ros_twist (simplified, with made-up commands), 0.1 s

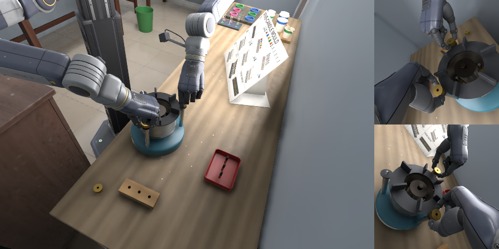R 479 -72 168, 0 0 -100, 20 98 0, 11, tips 15 29 124, 15 67 125, 7 45 63, -10 42 57, -22 42 51. L 460 78 170, 0 1 -100, -75 67 1, 10, tips 16 -30 124, 16 -65 125, 6 -45 63, -10 -41 57, -22 -41 51. Base. Camera 847 -221 649, -48 41 -77, 55 83 10

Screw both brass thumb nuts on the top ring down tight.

right_twist: {linear: {x: 0.000, y: 0.000, z: 0.000}, angular: {x: -0.02, y: 0.02, z: -1.12}}
right_gripper: {position: 0.000}
right_thumb: {thumb_x: 0.000, thumb_y: 0.000, thumb_z: 0.000}
right_index: {index_x: 0.000, index_y: 0.000, index_z: 0.000}
right_middle: {middle_x: 0.000, middle_y: 0.000, middle_z: 0.000}
right_ring: {ring_x: -0.001, ring_y: 0.011, ring_z: -0.010}
right_little: {little_x: 0.000, little_y: 0.000, little_z: 0.000}
left_twist: {linear: {x: 0.000, y: -0.001, z: 0.005}, angular: {x: 0.00, y: 0.02, z: -1.10}}
left_gripper: {position: 0.000}
left_thumb: {thumb_x: 0.000, thumb_y: 0.000, thumb_z: 0.000}
left_index: {index_x: -0.001, index_y: 0.012, index_z: -0.002}
left_middle: {middle_x: 0.000, middle_y: -0.003, middle_z: -0.010}
left_ring: {ring_x: 0.000, ring_y: 0.000, ring_z: 0.000}
left_little: {little_x: 0.000, little_y: 0.000, little_z: 0.000}
cmd_vel: {linear: {x: 0.000, y: 0.000}, angular: {z: 0.00}}
